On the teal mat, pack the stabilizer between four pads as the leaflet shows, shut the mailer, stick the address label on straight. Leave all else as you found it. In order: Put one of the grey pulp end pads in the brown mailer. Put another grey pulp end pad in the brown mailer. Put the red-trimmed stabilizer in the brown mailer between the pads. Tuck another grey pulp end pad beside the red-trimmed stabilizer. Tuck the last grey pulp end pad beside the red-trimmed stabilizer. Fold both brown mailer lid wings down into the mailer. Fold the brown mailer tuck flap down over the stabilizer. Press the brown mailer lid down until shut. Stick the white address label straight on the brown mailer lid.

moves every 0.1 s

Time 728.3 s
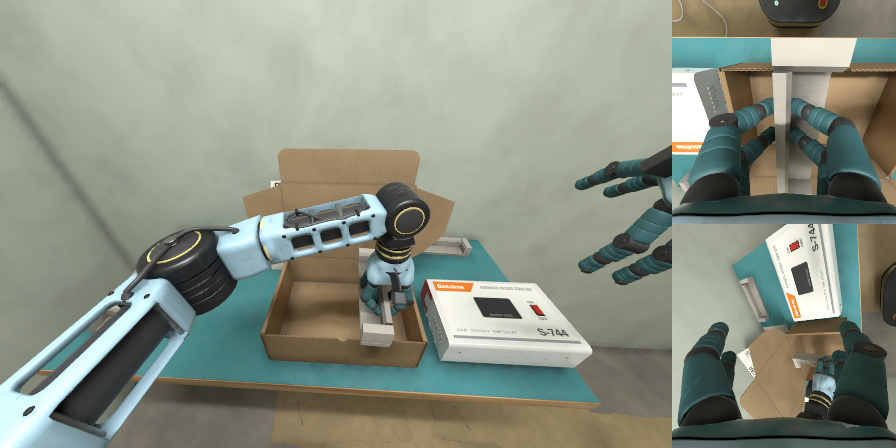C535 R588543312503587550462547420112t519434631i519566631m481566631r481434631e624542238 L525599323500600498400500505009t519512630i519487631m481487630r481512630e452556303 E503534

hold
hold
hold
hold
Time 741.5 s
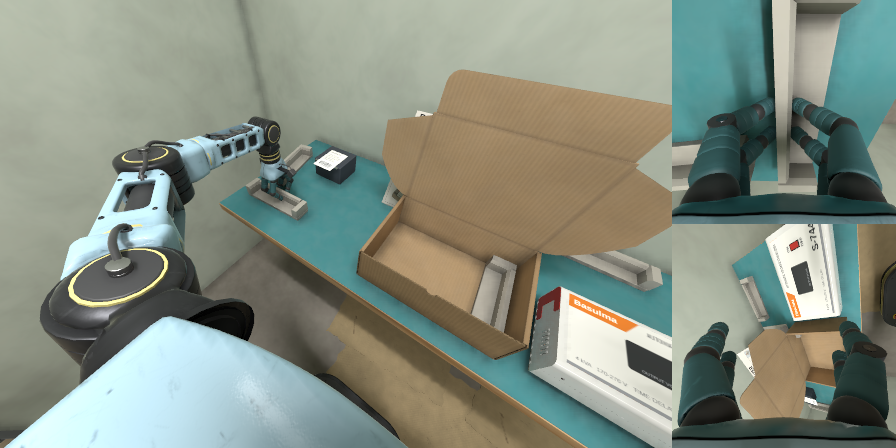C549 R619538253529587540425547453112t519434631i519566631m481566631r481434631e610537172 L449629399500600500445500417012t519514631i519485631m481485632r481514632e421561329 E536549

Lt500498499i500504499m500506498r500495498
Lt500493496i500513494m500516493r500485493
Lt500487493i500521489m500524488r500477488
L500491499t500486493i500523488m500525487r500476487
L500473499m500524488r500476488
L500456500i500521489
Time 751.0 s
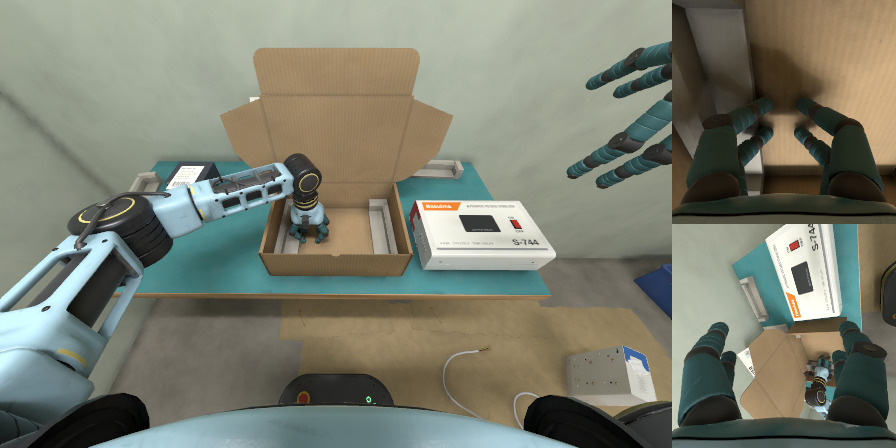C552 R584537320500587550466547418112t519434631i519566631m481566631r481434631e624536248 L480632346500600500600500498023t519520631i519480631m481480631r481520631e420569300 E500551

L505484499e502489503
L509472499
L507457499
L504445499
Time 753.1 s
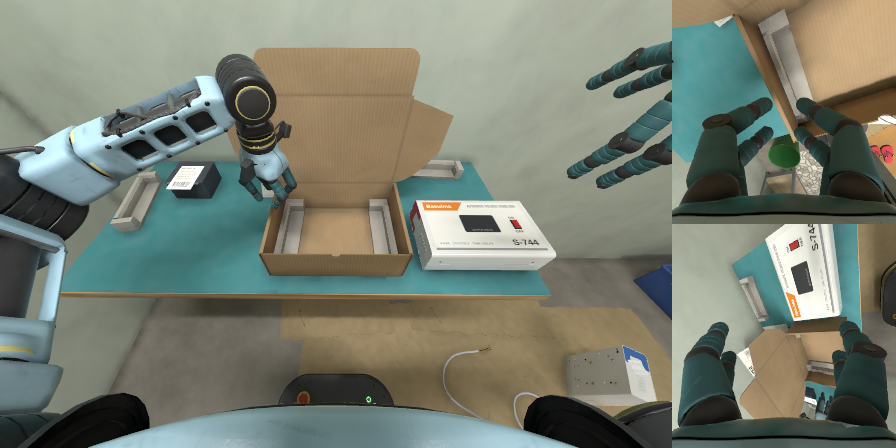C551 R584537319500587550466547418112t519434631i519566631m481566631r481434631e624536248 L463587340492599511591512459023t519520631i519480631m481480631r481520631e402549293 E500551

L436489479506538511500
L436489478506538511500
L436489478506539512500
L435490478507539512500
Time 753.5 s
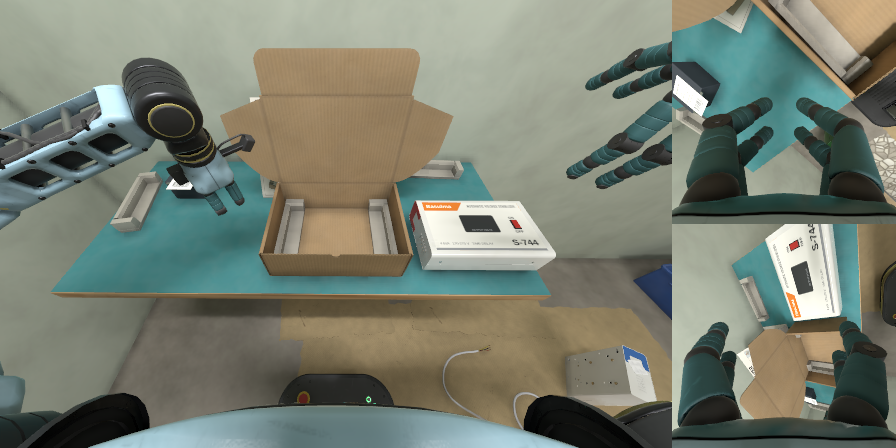C551 R584537320500587550466547418112t519434631i519566631m481566631r481434631e624537248 L438582332487596527556529422023t519520631i519480631m481480631r481520631e384548276 E500551

L435490478507538511500
L435490478507538511500
L435490479506538511500
L436490479507538511500
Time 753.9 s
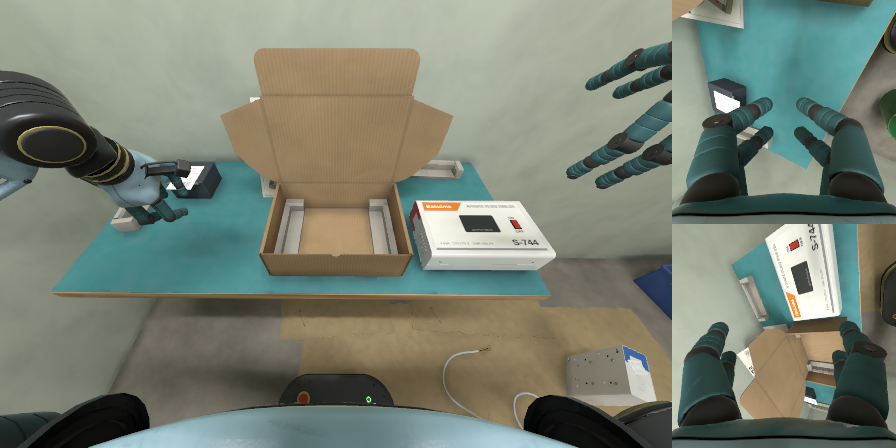C551 R584537320500587550466547418112t519434631i519566631m481566631r481434631e625537248 L416578326491591540511541410023t519520631i519480631m481480631r481520631e373549248 E500551

L436490479507538511500e496507420
L439490480507535511500e504509431
L457493486505525508500
L478497493
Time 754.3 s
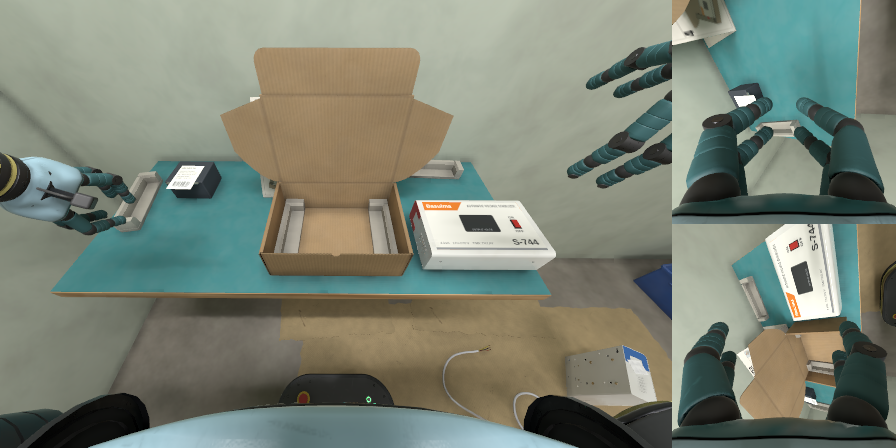C551 R584537320500587550466547418112t519434631i519566631m481566631r481434631e625536248 L396574319499587550470547417023t519520631i519480631m481480631r481520631e373551224 E500551

hold
hold
hold
hold
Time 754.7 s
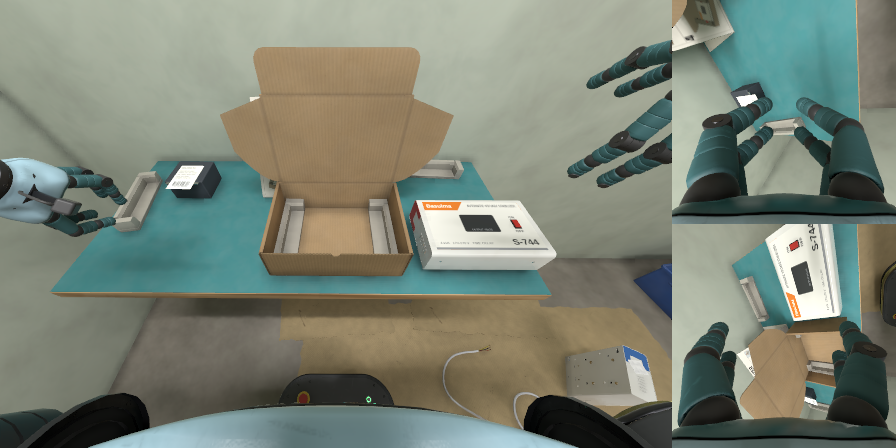C551 R584537320500587550466547418112t519434631i519566631m481566631r481434631e624536248 L394574319500587550466547419023t519520631i519480631m481480631r481520631e373552222 E500551

B498499496
B491497484
B481494467
B471492452
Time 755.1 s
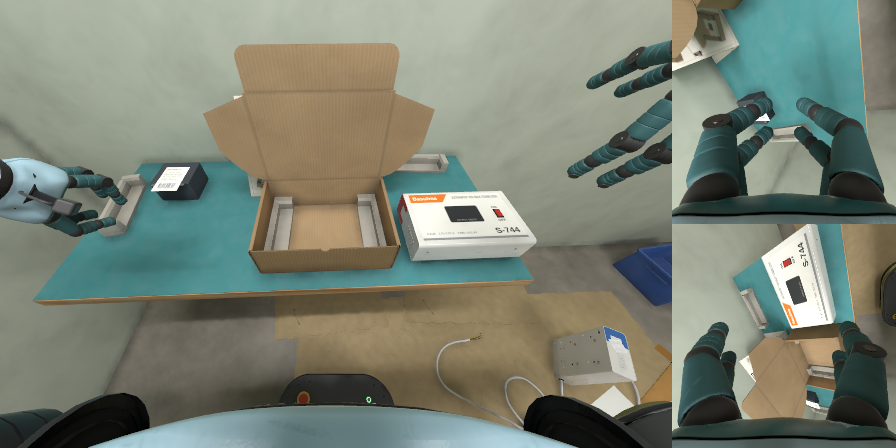C552 R584537319500587549466546418112t519434631i519566631m481566631r481434631e625536247 L394575319500587550466547418023t519520631i519480631m481480631r481520631e374552221 E500551

B465491442
B462490436
B462490436
B465490440
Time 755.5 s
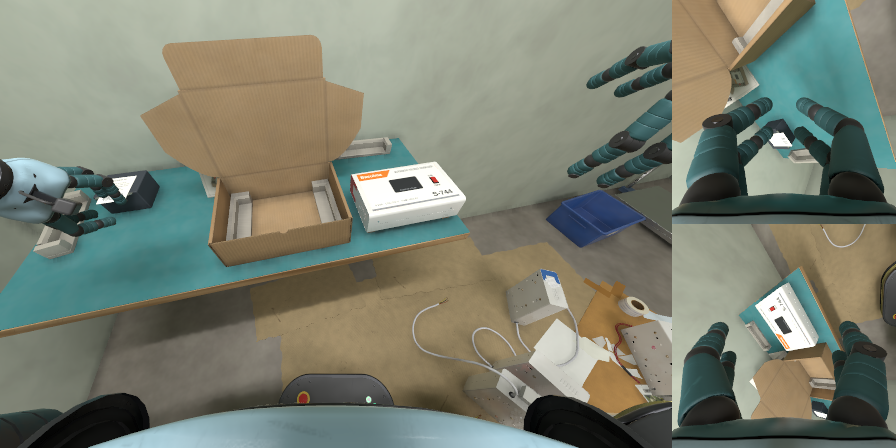C551 R584537320500587550466547418112t519434631i519566631m481566631r481434631e623536253 L394574319500587550466547419023t519520631i519480631m481480631r481520631e372552221 E500551

B470492449
B478494463
B488497480
hold
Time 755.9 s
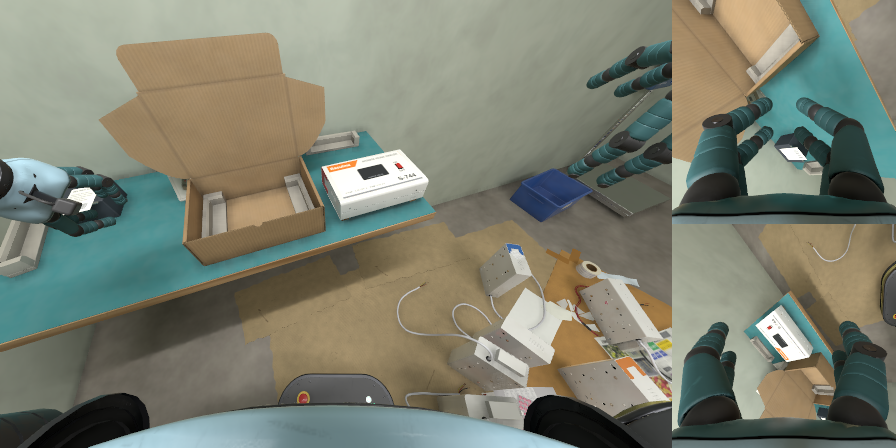C551 R584536320500587550466547419112t519434631i519566631m481566631r481434631e624536249 L394574319499586550466547419023t519520631i519480631m481480631r481520631e373552223 E500551

hold
hold
hold
hold
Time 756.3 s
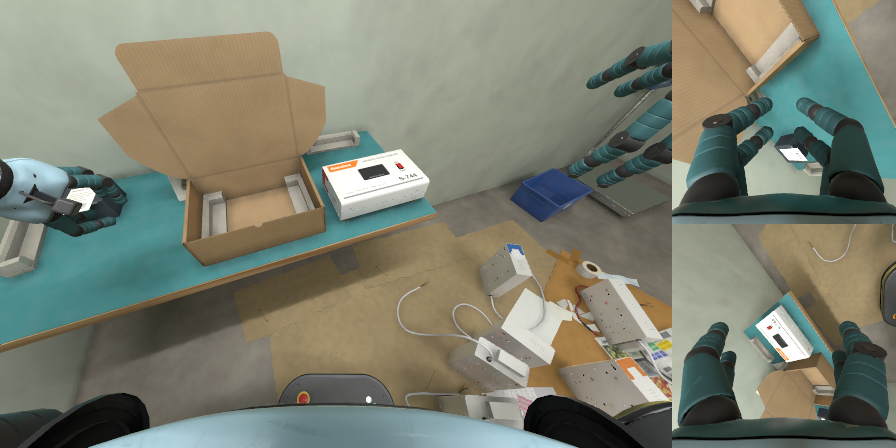C551 R584537320500587550466547418112t519434631i519566631m481566631r481434631e624536248 L394574319500587550466547419023t519520631i519480631m481480631r481520631e373552222 E500551

R500503499 L500503499
R500510500e500509500 L500510500e500509500
R500518500e500518500 L500518500e500518500
R500526499e500526500 L500526499e500526500
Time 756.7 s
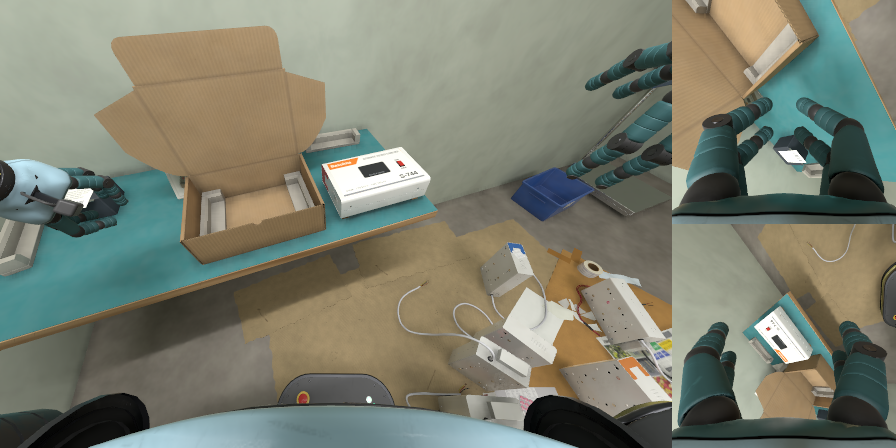C551 R584537320500587550466547418112t519434631i519566631m481566631r481434631e624535248 L394574319500587550466547419023t519520631i519480631m481480631r481520631e373550222 E500551

R500530499e500529500 L500530500e500528499
R500531499e501529499 L500531499e500528499
R500527499e500526500 L500527499e500525500
R500519500e499519501 L500518499e500522501
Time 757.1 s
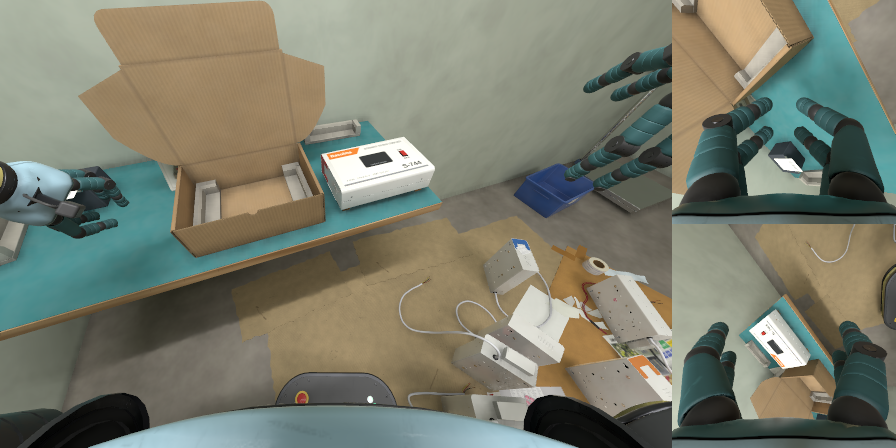C551 R584538319500587550466547418112t519434631i519566631m481566631r481434631e625537248 L394575319500587550466547419023t519520631i519480631m481480631r481520631e373552222 E500551

hold
L500503500
hold
hold
hold
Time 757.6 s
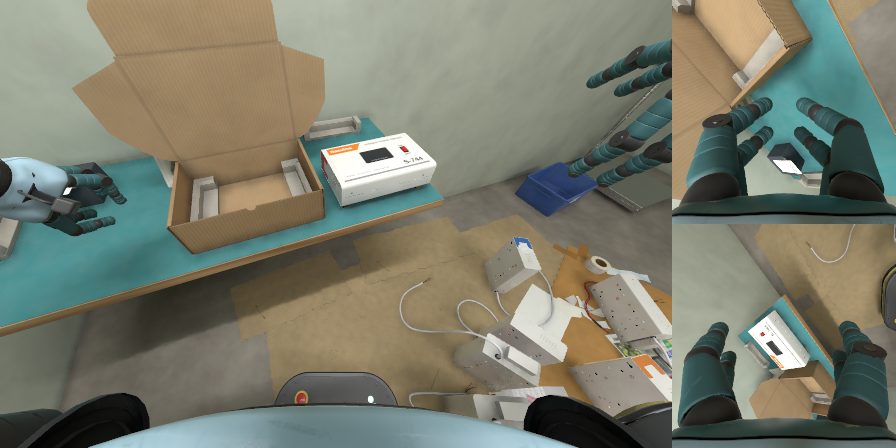C551 R584536320500587550466547418112t519434631i519566631m481566631r481434631e624536248 L394574319500587550466547419023t519520631i519480631m481480631r481520631e373552222 E500551

R496502501500497500500
R490505504500492501500
R481509508500485502500
R472513512501477504500
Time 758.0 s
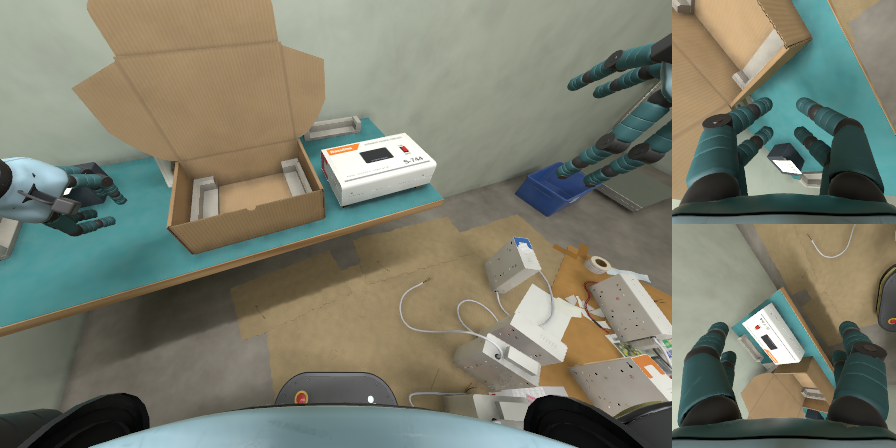C551 R581538321495587549473546416112t519434631i519566631m481566631r481434631e624536249 L394574319500587550466547419023t519520631i519480631m481480631r481520631e373552222 E500551

R462516515503470505500e500506508
R453518516505465508500e500508510
R445518517507461511500e500511513
R440517516511459514500e499511513
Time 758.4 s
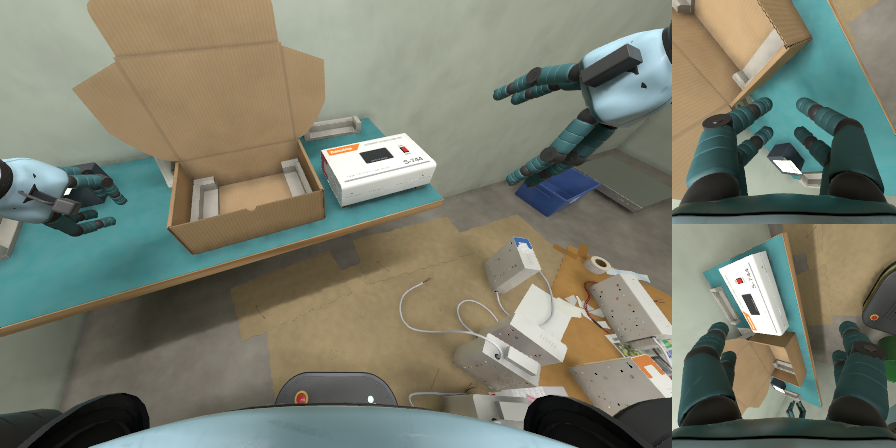C551 R565543327470584546503549413112t519434631i519566631m481566631r481434631e624538252 L394574319500587550466547419023t519520631i519480631m481480631r481520631e373552222 E500551

R437514515515458518500e499515514
R437510514519460522500e500518512
R440505515523465525500e500519511
R447500517527472528500e500522510
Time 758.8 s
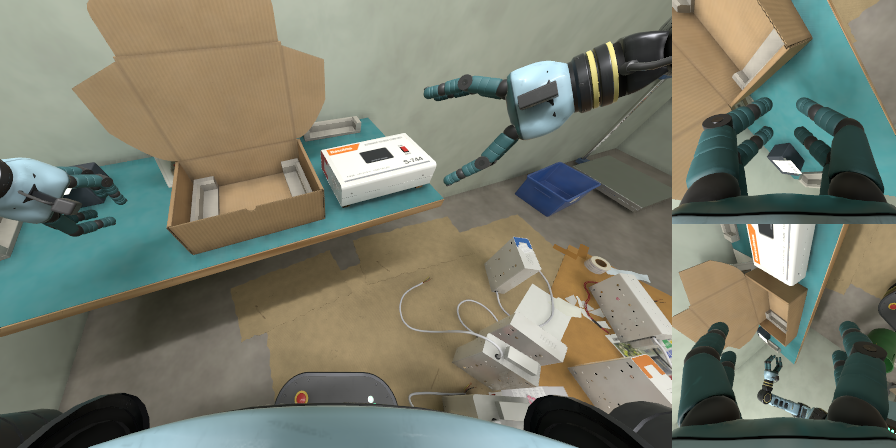C551 R539547332428560536528572437112t519434631i519566631m481566631r481434631e623543258 L394574319500587550466547419023t519520631i519480631m481480631r481520631e373552222 E500551

R457497521530481530500e500524508
R470496527531491530500e501527506
R484498534531502528500e500527503 Le499501500
R499504539528512524500e499528500
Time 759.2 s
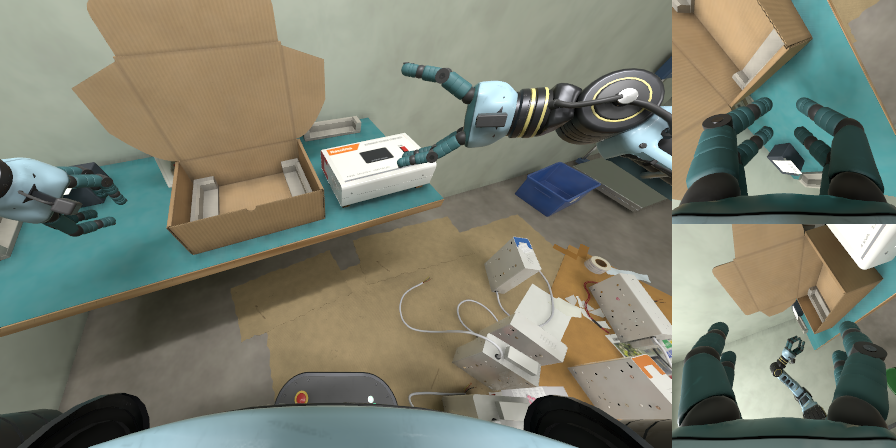C551 R529544341411523539510593465112t519434631i519566631m481566631r481434631e623551261 L394574319500587550466547419023t519520631i519480631m481480631r481520631e373551222 E500551

R513512543525521518500
R525522544520527512500
R534533542515531506500
R540542537510533501500
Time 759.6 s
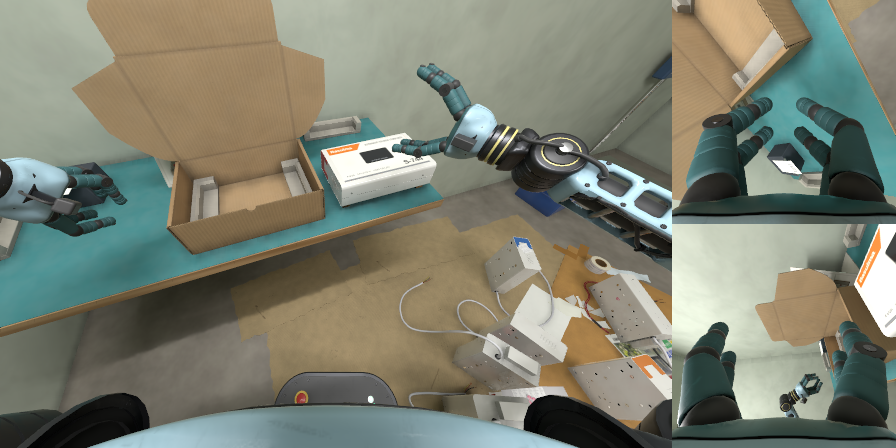C551 R535550356423496564487599491112t519434631i519566631m481566631r481434631e623560260 L394574319500587550466547419023t519520631i519480631m481480631r481520631e373551222 E500551

R543548531506532496500e500521490
R543550523502530492500e499518491
R541550517498526490500e500515490
R536546511496522490500e500512491
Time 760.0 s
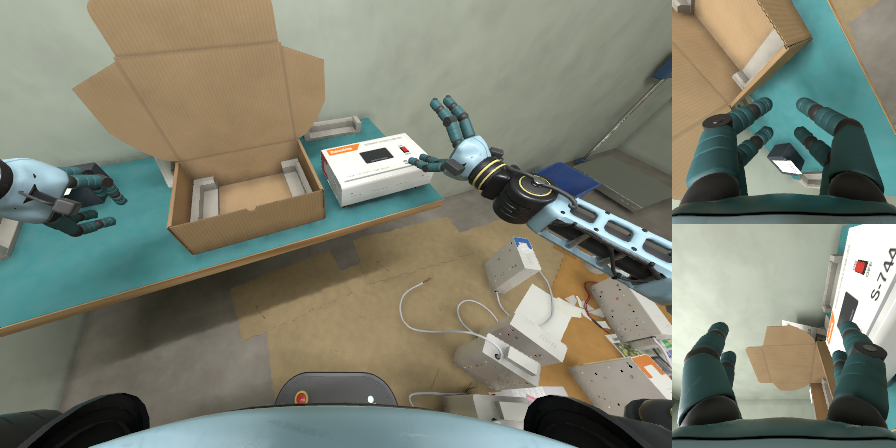C551 R552568367452498588494600499112t519434631i519566631m481566631r481434631e622567257 L394574319500587550466547419023t519520631i519480631m481480631r481520631e373551222 E500551

R529538506495517491500e500509493
R520528502496513493500e500506495
R512517500e500503497
R505508499498504498500e500501499
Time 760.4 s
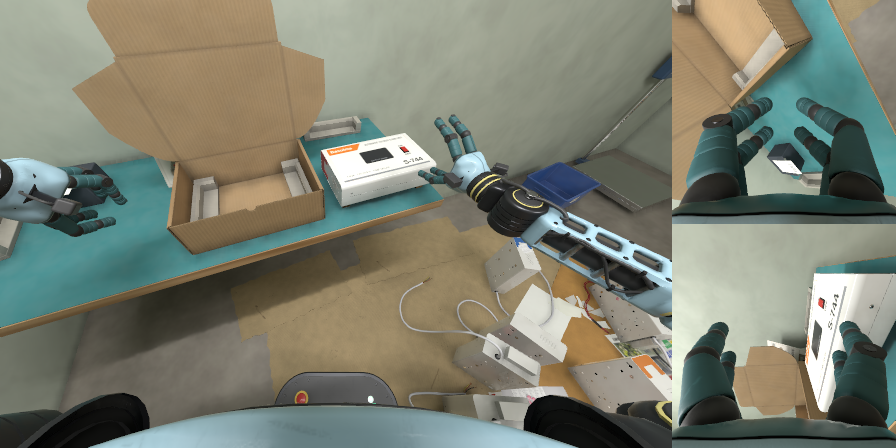C551 R558577368465504593501600496112t519434631i519566631m481566631r481434631e622570255 L394574319500587550466547419023t519520631i519480631m481480631r481520631e373551222 E500551

hold
R501501500
hold
hold
R500501499
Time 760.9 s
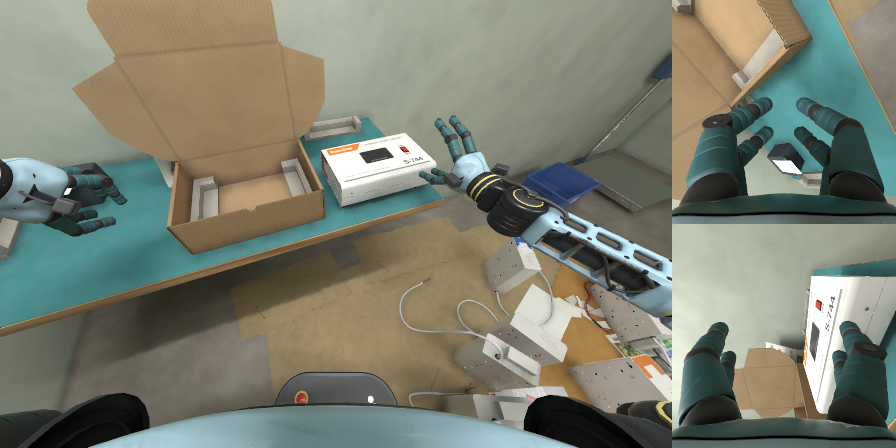C551 R559577368466506594502600495112t519434631i519566631m481566631r481434631e622570255 L394574319500587550466547419023t519520631i519480631m481480631r481520631e373551222 E500551

hold
R500505499t500509500i500490500m500491500r500509500
R499516499501500500500t500512500i500488500m500488500r500512500
R498531500t500511500i500489500m500489500r500511500
R498548502t500506501i500490502m500490502r500510502
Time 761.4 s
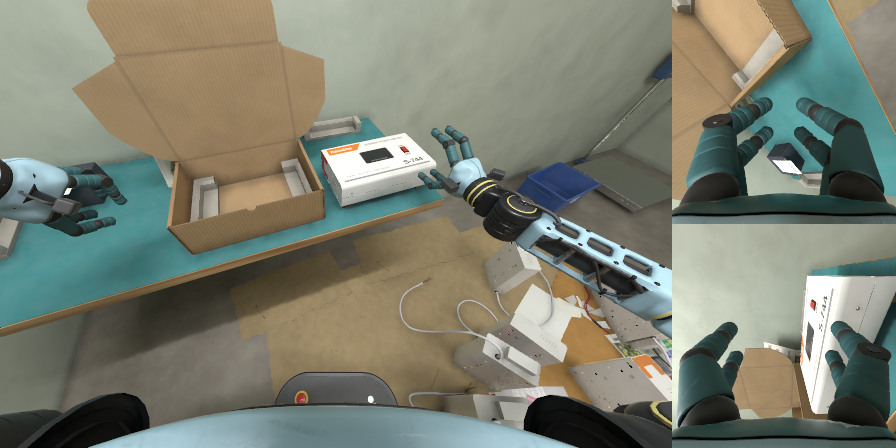C551 R559580368466505594502600495097t519444631i519557632m481557632r481443632e621573255 L394574319500587550466547419023t519520631i519480631m481480631r481520631e373551222 E500551

R498558503t500501500i500499500m500499500r500501500
R498560504t500509501i500487501m500487501r500513501
R499552503t500500499i500502499m500502499r500498499
R499533501t500509500i500486500m500486500r500514500
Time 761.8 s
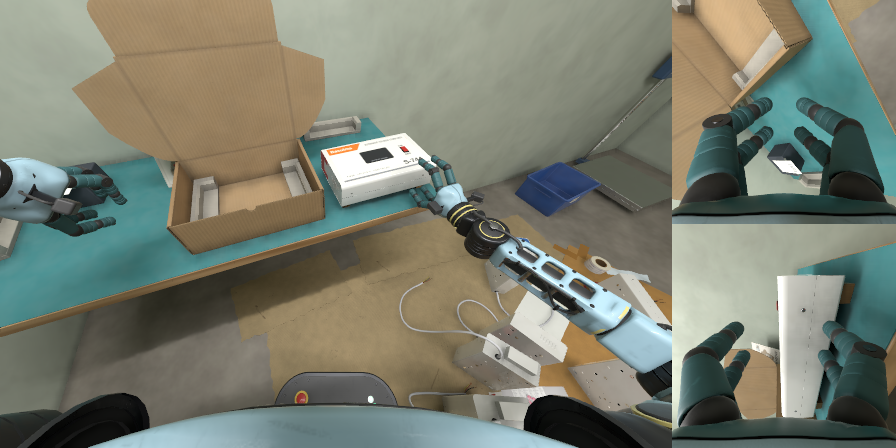C551 R558601370465505594502600496081t519451632i519548632m481548632r481452632e614589253 L394574319500587550466547419023t519520631i519480631m481480631r481520631e373551222 E500551

Rt500496499i500505499m500505499r500495499
Ri500505499
hold
hold
